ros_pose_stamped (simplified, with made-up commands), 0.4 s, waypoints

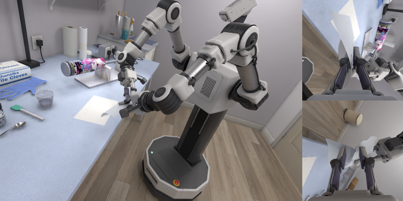R 582 -30 133, 26 83 -50, -18 55 82, 30. L 639 6 139, 15 -81 -57, 18 -54 82, 1. Camera 931 453 485, -61 -63 -49, -78 58 23
right_pose: {position: {x: 0.5824, y: -0.0304, z: 0.1329}, orientation: {x: -0.016, y: 0.865, z: 0.476, w: 0.157}}
right_gripper: {position: 0.0297}
left_pose: {position: {x: 0.6386, y: 0.0058, z: 0.1391}, orientation: {x: 0.878, y: 0.114, z: 0.025, w: 0.463}}
left_gripper: {position: 0.0013}

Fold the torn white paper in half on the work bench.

right_pose: {position: {x: 0.5887, y: -0.0491, z: 0.1465}, orientation: {x: -0.016, y: 0.865, z: 0.476, w: 0.157}}
left_pose: {position: {x: 0.6412, y: 0.0109, z: 0.1372}, orientation: {x: 0.882, y: 0.123, z: 0.028, w: 0.454}}
left_gripper: {position: 0.0003}
